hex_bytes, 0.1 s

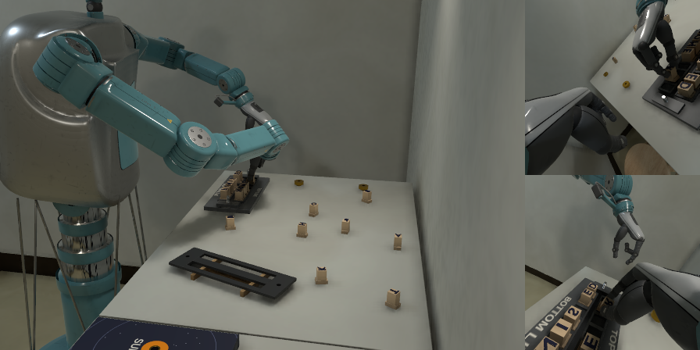R -31 515 1528, -34 90 28, 25 -20 95, 4, tips 15 32 124, 16 57 125, 6 45 63. L -8 481 1693, 0 100 0, -91 0 41, 19, tips 15 -23 124, 15 -71 126, 6 -43 74. Base. Camera 564, 0 32 95, 100 0 0

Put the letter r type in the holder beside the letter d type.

7F57F680180A7F0801FFF800800800800800800800800800800800800800800800CD4800800800800800800800800800800800800
